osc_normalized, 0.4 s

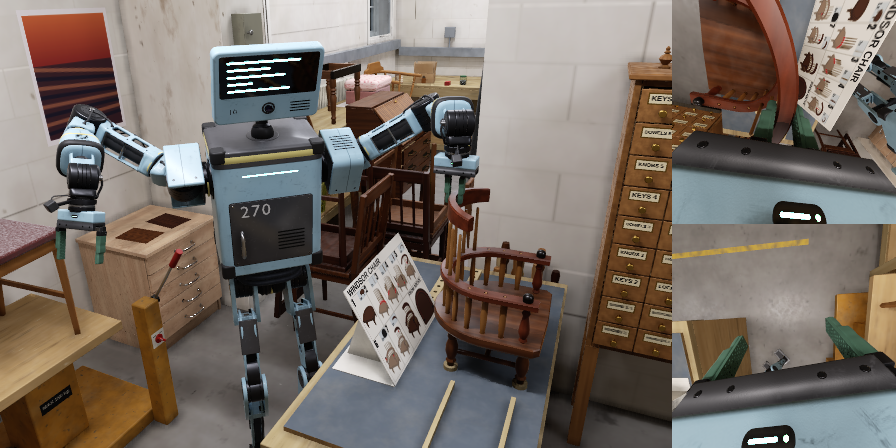R 245 -539 1154, 29 -19 -94, -56 -83 -1, 110. L 425 446 1243, 0 0 -100, -69 -73 0, 23. Base. Camera 1633 -269 1755, -88 27 -39, 31 95 -2

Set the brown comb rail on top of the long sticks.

[0.000, 0.000, 0.000, 0.000, 0.000, 0.000, -0.99, 0.007, -0.007, -0.021, 0.000, 0.000, 0.000, 0.99, 0.000, 0.000, 0.000]
